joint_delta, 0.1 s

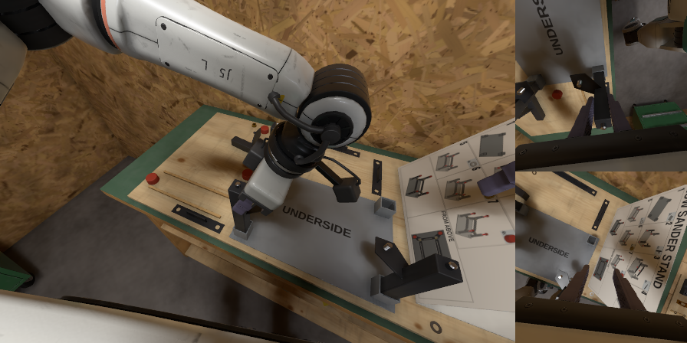R joints 147 73 -116 124 -74 100 48, 368 -338 284, 23 -7 -97, 1 -100 7, 54. L joints 117 6 -105 108 -71 96 -9, 349 71 177, 10 41 -91, -97 26 0, 30. Torso joints 356. Base. Head 9 49. Camera 147 12 507, 65 10 -75, 15 -99 0

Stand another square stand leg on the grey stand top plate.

R500500500501500500500500 L494495496496500500500471 B500500500
